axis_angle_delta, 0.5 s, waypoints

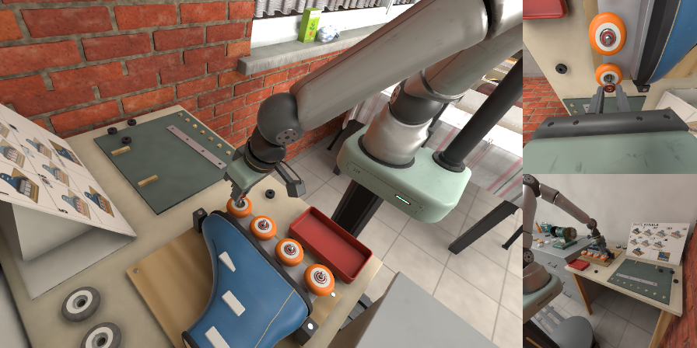R 484 -147 111, 2 -27 -96, 100 5 0, 21. Base. Camera 761 102 526, -59 -43 -69, -69 71 14

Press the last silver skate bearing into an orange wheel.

position: 0.0 0.0 -0.7; rotation: 0.00 0.01 1.00 8.8; gripper: 0.0
base: 0.0 0.1 0.0
